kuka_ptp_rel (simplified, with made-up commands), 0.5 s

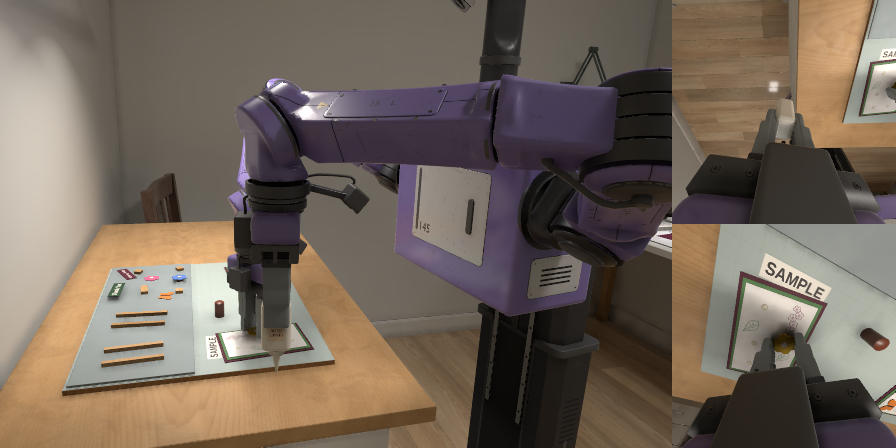R joints 121 29 50 113 -51 -71 62, 437 -103 872, 0 0 -100, 44 -90 0, 29. L joints 125 42 66 101 -32 -104 64, 490 170 1023, 0 0 -100, -36 -93 0, 23. Torso joints 703. Base. Camera 664 687 1268, -41 -88 -25, -91 42 4

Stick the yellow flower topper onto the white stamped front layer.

R: PTP_REL {A1 -0.04, A2 -0.04, A3 -0.15, A4 -0.02, A5 -0.11, A6 0.19, A7 -0.09}
R: GRIP(26.5)
L: PTP_REL {A1 -0.02, A2 -0.03, A3 0.00, A4 -0.05, A5 0.00, A6 0.00, A7 -0.02}
L: GRIP(0.0)
